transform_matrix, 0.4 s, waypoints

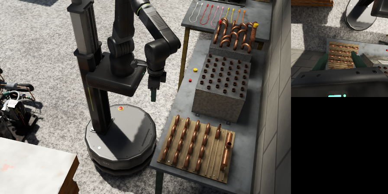R 363 -334 394, -1 0 -100, -21 98 0, 72. Base. Camera 601 -1128 1254, -23 64 -73, 94 33 0
matrix: -0.979 -0.206 -0.008 0.363 -0.206 0.979 0.001 -0.334 0.007 0.002 -1.000 0.394; gripper: 0.072
base: 0.000 0.000 0.000

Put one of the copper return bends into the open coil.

matrix: -0.835 -0.550 -0.006 0.434 -0.550 0.835 0.001 -0.284 0.004 0.004 -1.000 0.367; gripper: 0.043
